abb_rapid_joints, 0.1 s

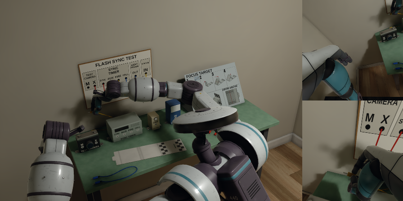R joints 130 29 -85 80 -119 66 -91, 987 -31 185, 18 41 -89, 91 -41 -1, 0, tips 25 45 132, 27 70 134, 9 56 78. L joints 110 79 -35 120 85 -98 37, 592 424 326, 0 0 -100, -100 0 0, 119, tips 22 14 152, 30 -130 154, 6 -130 154. Torso joints 292. Base. Camera -387 816 1162, 62 -61 -50, -72 -69 -6
T_ROB_R: MoveAbsJ [130.1,28.8,-85.4,79.7,-119.5,66.4,-90.6], vmax, fine, tool0;
T_ROB_R: g_MoveTo 0.0;
T_ROB_R: Set_thumb [24.6,45.1,132.2];
T_ROB_R: Set_index [27.3,70.2,134.0];
T_ROB_R: Set_middle [8.8,55.6,78.3];
T_ROB_L: MoveAbsJ [110.5,79.1,-34.5,120.4,84.6,-97.6,36.6], vmax, fine, tool0;
T_ROB_L: g_MoveTo 119.0;
T_ROB_L: Set_thumb [21.5,13.7,151.9];
T_ROB_L: Set_index [29.9,-129.7,153.6];
T_ROB_L: Set_middle [5.8,-130.2,154.5];
Set_torso [292.4];
Set_base [0.0,0.0,0.0];

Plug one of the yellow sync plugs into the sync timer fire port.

T_ROB_R: MoveAbsJ [129.4,32.6,-81.1,84.0,-118.9,61.8,-86.7], vmax, fine, tool0;
T_ROB_R: Set_thumb [26.6,58.1,126.2];
T_ROB_R: Set_index [30.3,57.2,126.0];
T_ROB_R: Set_middle [8.7,55.6,78.4];
T_ROB_L: MoveAbsJ [110.5,79.1,-34.6,120.4,84.5,-97.7,36.6], vmax, fine, tool0;
Set_base [0.0,-0.2,0.0];
